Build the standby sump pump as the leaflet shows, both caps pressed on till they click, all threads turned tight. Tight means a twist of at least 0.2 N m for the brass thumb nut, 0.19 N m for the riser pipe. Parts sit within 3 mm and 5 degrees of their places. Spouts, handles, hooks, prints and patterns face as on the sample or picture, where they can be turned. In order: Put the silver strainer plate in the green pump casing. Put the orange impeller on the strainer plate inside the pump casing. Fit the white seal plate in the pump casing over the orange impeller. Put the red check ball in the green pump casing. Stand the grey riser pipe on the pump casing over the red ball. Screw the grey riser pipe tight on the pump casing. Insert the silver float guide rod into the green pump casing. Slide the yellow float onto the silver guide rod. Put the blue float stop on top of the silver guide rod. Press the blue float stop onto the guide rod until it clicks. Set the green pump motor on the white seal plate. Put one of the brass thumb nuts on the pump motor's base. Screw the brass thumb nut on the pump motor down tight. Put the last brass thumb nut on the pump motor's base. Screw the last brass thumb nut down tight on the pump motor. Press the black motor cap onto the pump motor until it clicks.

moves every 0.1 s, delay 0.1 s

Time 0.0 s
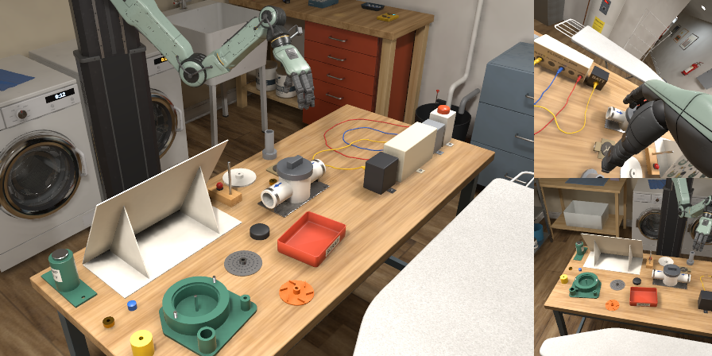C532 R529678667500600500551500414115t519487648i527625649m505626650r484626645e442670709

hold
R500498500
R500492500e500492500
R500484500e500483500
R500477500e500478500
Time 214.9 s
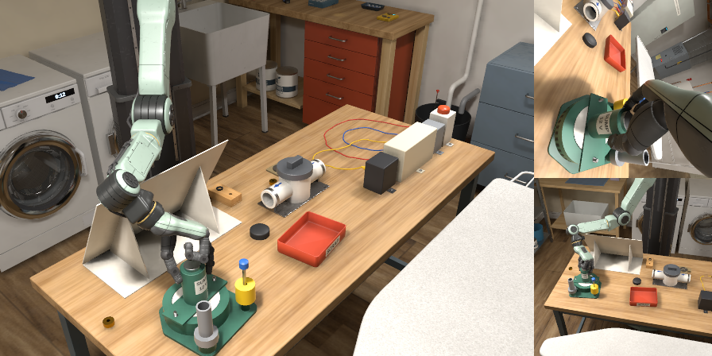C532 R460708488515594468590500543033t524520649i523591650m508554576r486551567e429650574

Ri501501500
Rt499500500
Rt500499500i500501500
Rt499496500i500505500m500500501r500499501
Rt497491500i497510500m500499506r500498506
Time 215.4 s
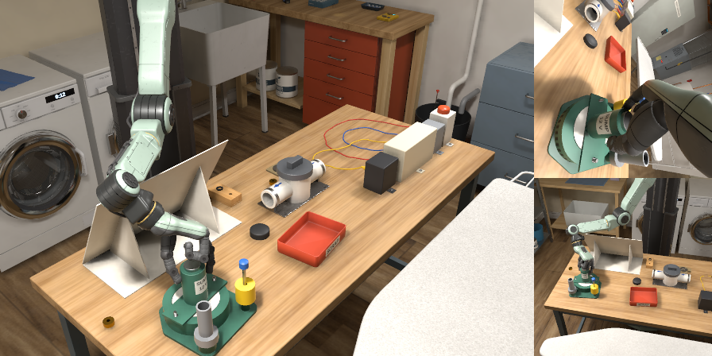C532 R460708488515594468590500543039t524516649i524596650m508554576r486551567e429650574

Rt497490500i497513500m500500507
Rt497493500i497508500m500500507r500499506
Ri498503500m500500507r500499507
Rt498500500i498499500m500499506r500499506
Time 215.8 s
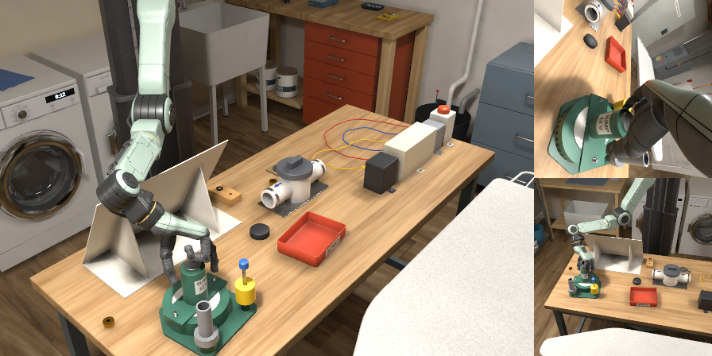C532 R460708488515594468590500543052t520508649i520606650m508553586r486549576e429650574

Ri499498500m500499505r500499505
Rr500500502
hold
hold
R499493502t500498500i500502500
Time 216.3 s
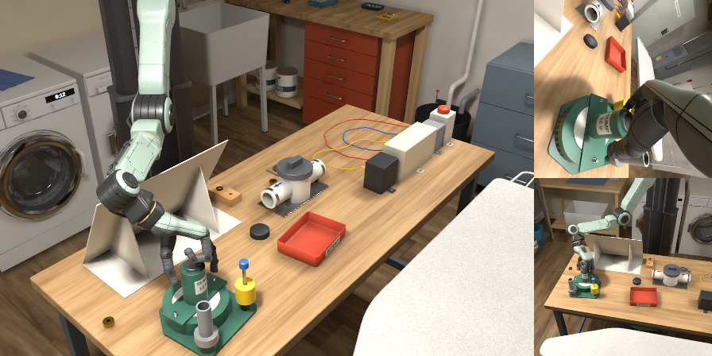C532 R460708488515594468590500543050t519508649i520604650m508552589r486548579e429650574

R498485505
R497481507
R496479508t501500500
R496478507t500504500i500497500
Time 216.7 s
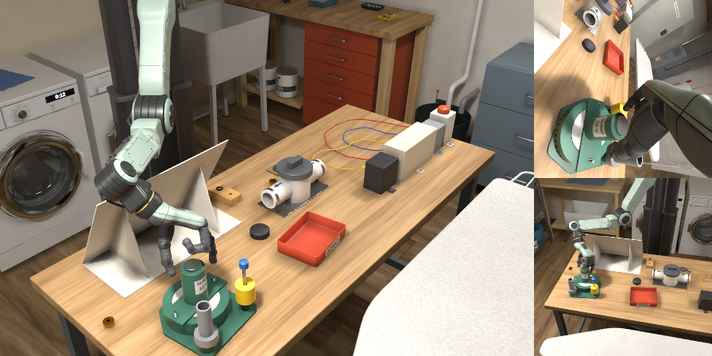C532 R459699491515593468590500543053t519507649i520606650m508552589r486548579e429652577

R495479503501501500500t500508500i500493500
R491481494502504500500t500510500i500491500
R488484484502506500500t500510500i500491500
R486488475503508501500t500509500i500490500
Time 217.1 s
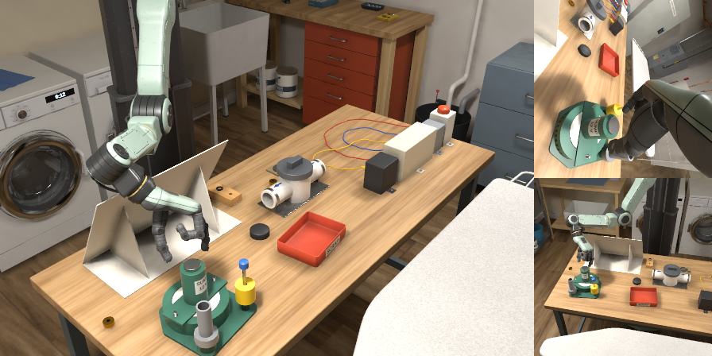C532 R454691487513594469593499537037t519518649i520596651m508552589r486548579e427650574

R484491468504510501500t500509500i500490500
R482492466504511501500t500502499i500495499
R482492467504511502500t501515497i502483497m500500498r500500498
R485492471503510502500t500500499i500497500m500500501r500500501
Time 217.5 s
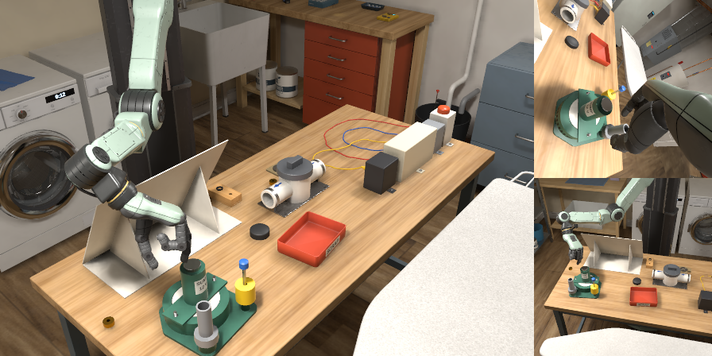C532 R446688473506596474598499522019t520529648i521582649m508552588r486548579e424640562

R487493475502508501500t500502500m500500501r500500501
R490495482501506501500
R493496488501504501500i499502500
R497498494
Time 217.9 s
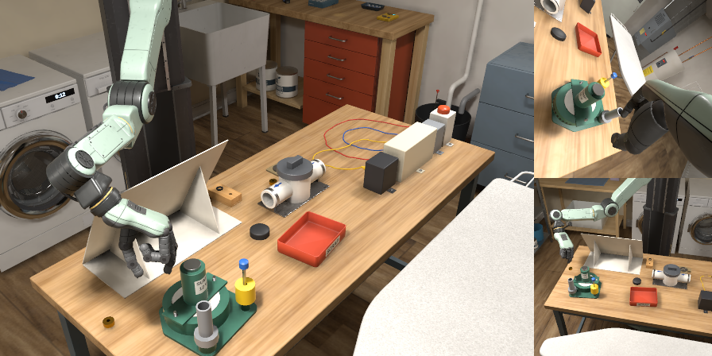C532 R442686466503597477599500514023t519527648i520586650m508552590r486548580e422632555

R499499498500501500500
hold
hold
R501502500
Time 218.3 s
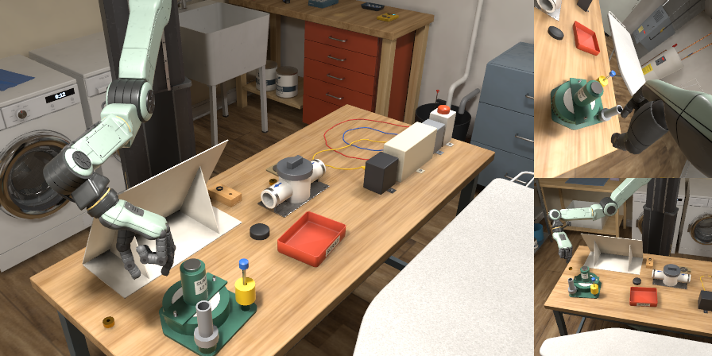C532 R442686466503597477599500513023t519527648i520586650m508552590r486548580e421631555

R501509500e500510501
R500517500e500520501
R500522500e500524501
R500521500e500522501
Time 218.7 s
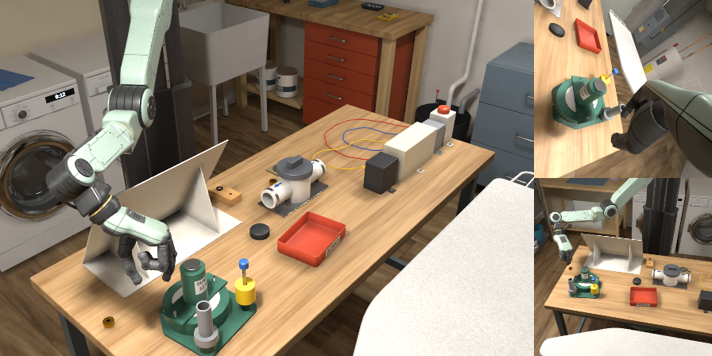C532 R442694465503597477599500513023t519527648i520586650m508552590r486548580e422638555

R500516500e500518501
R500508500
R500502500
hold
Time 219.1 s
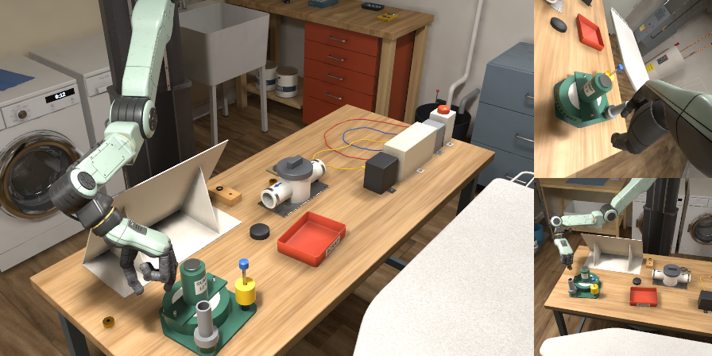C532 R442697465503597477599500513023t519527648i520586650m508552590r486548580e422642555

hold
R490505499501504500500
R479509497502508500500
R469513495504511500500
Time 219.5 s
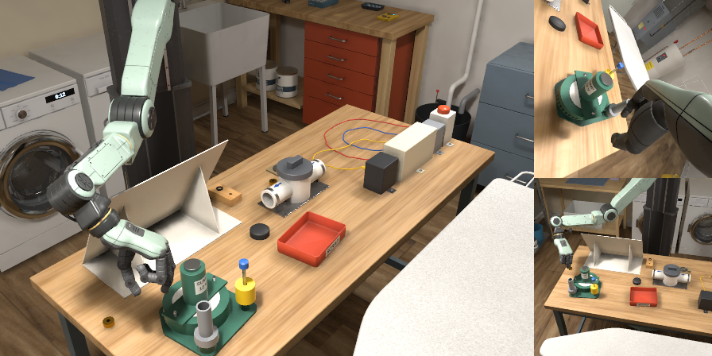C532 R438699465502598478600500507023t519527648i520586650m508552590r486548580e420642555

R461516494505514500500
R458518494506516500500
R459519496506516500500
R464519502505516500500
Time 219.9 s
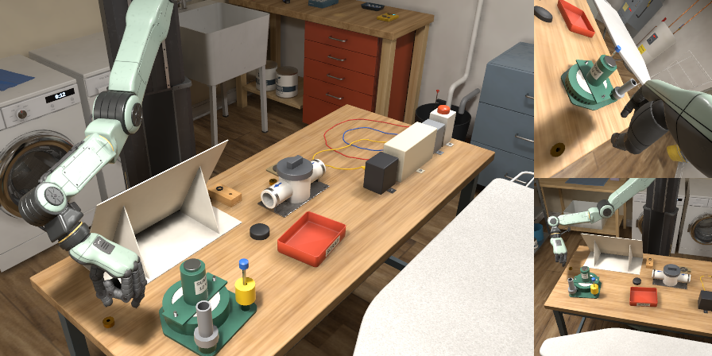C532 R418708463498599488598499482023t519527648i520586650m508552590r486548580e411636552

R471522511505516499500
R480525521505516499500
R486527529505515499500
R491530530505513499500
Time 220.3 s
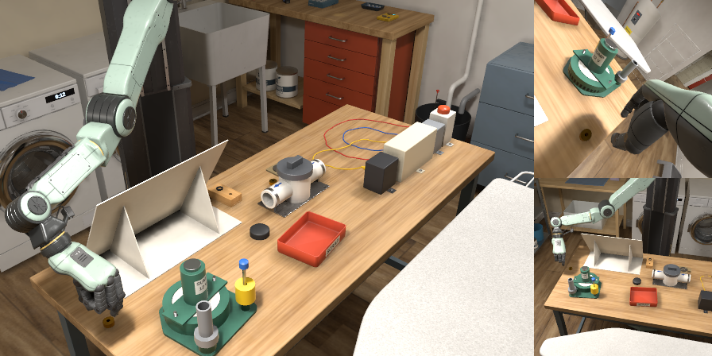C532 R409719474499600497591500459023t519527648i520586650m508552590r486548580e408647562

R495530525504511499500
R497526515502507499500
R498521506501503500500
R499511501
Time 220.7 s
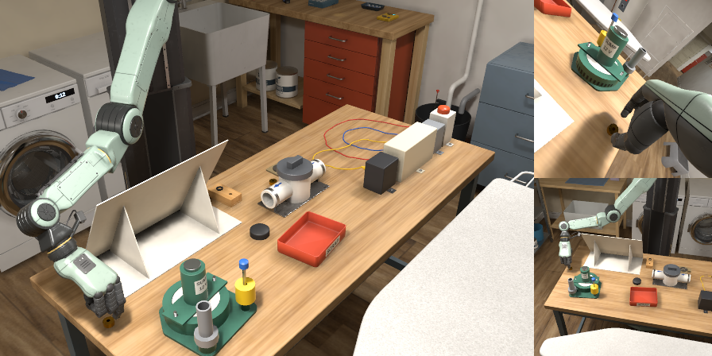C532 R408729480500600500587500451023t519527648i520586650m508552590r486548580e408653569

hold
hold
hold
hold
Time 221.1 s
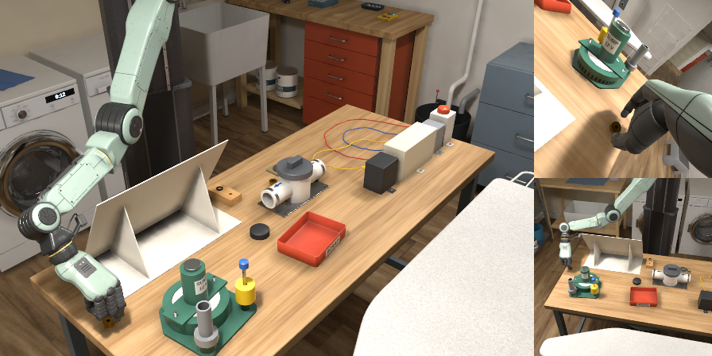C532 R408730480500600500587500451023t519527648i520586650m508552590r486548580e408653569

R500506498
R499512497
R500512498
R500510499i500498500
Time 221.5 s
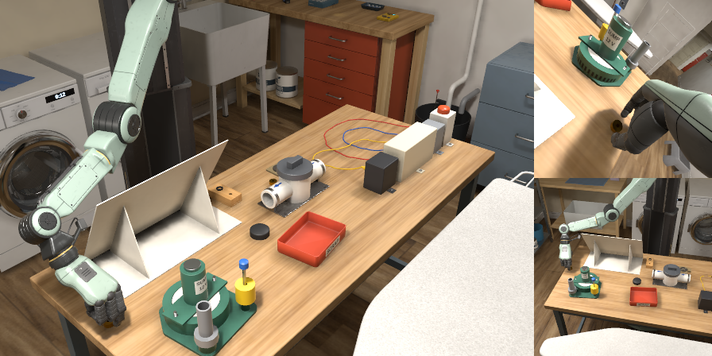C532 R408734479500600500587500451023t519527648i520586650m508552590r486548580e407651566

R500507500t500504500i501495500
R500505500
Ri500495500
Rt500503501i500495500
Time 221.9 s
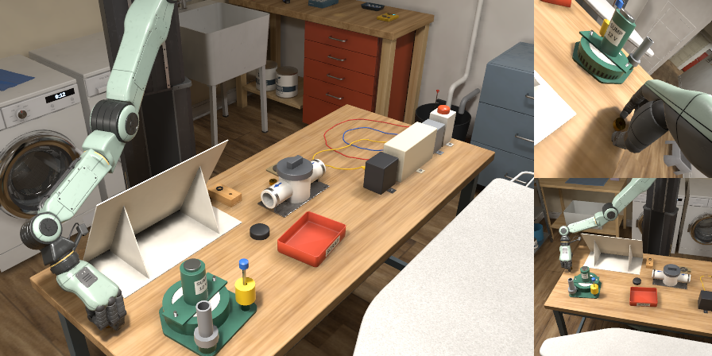C532 R408736479500600500587500451017t520530648i521581650m508552590r486548580e407649565

Ri500495500
Rt500503500i501494500
Rt500505500i501494500
Rt500506500i501494500
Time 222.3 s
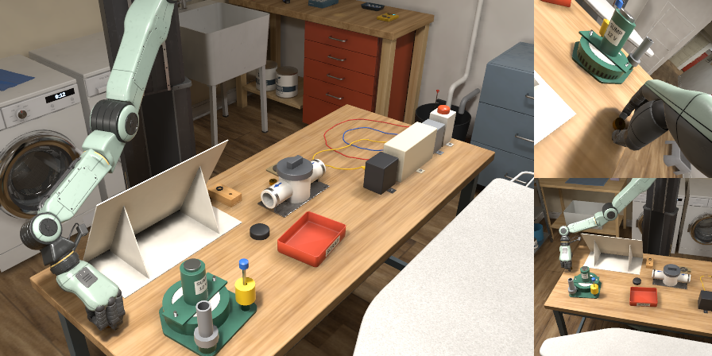C532 R408736479500600500587500451011t520533649i521576651m508552590r486548580e407649565

Rt500502499i500497499
Rt501506498i501493498m500500498r500500498
Rt501511497i501488496m500499496r500500496
Rt501513497i502487496
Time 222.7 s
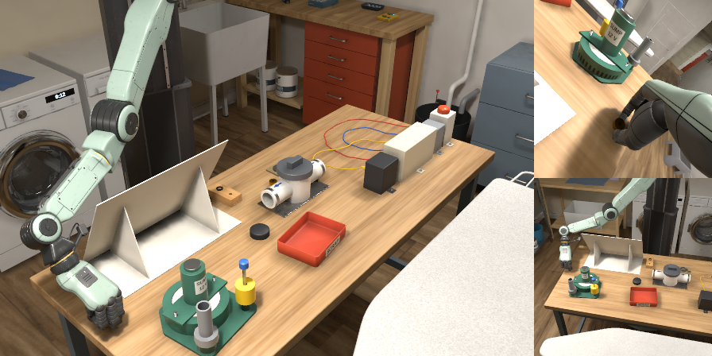C532 R408736479500600500587500451009t520534649i521574650m508552587r486548577e407649565

Rt501514497i502487496m500500496r500500496
Ri502487496m500500496r500500497
Rm500500496r500500497
R500498500m500500496r500501497
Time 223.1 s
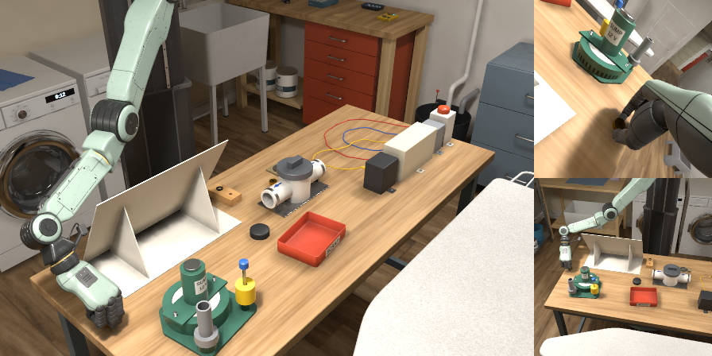C532 R408736479500600500587500451009t519535649i521574650m508552583r486548574e407649565

R500488500
R500477500m500500496r500501497
R501470501500501500500
R501466501500502500500m500500497r500501497
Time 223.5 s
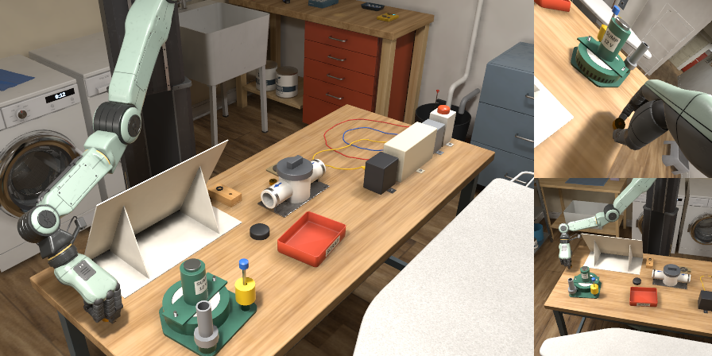C532 R408726479499600499587500450009t519535649i521574650m508552578r486550570e408653569

R500461501500505500500
R500455500500508499500m500501498r500501498
R500450500501509499500
R500447500501510500500
